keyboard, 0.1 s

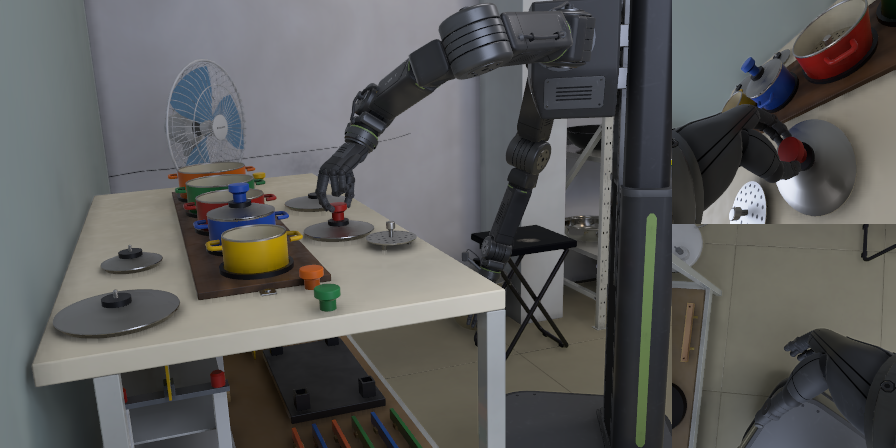R 345 736 1819, -43 64 -64, 7 73 68, 81, tips 13 -10 103, 18 89 104, 3 90 105, -11 90 102, -24 88 86. L -12 269 1260, 0 100 0, 81 0 58, 29, tips 13 -18 104, 20 -60 105, 5 -59 105, -8 -34 54, -18 -33 49. Base. Camera 1177, -1 24 97, 100 6 0

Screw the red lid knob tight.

L> x16 index 0 1 0 middle 0 1 0 ring 0 0 -1
